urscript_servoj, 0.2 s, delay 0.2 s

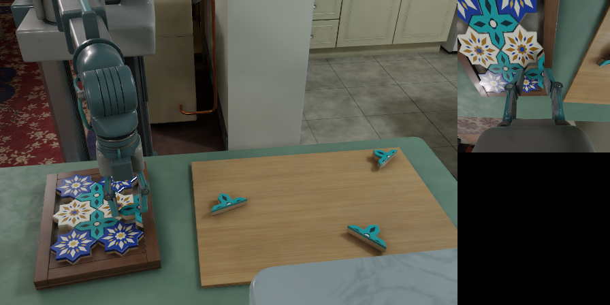R joints -14 89 117 114 0 -89 8, 719 169 70, 0 0 -100, -11 99 0, 38. Torso joints 545. Camera 1363 269 637, -80 10 -59, 13 99 0
servoj([-0.2482, 1.5452, 0.117, 0.114, -0.0022, -1.5469, 0.1392])
rq_move(155)
set_torso([0.545])

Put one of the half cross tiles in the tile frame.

servoj([-0.2464, 1.5385, 0.117, 0.113, 0.0000, -1.5398, 0.1443])
rq_move(181)
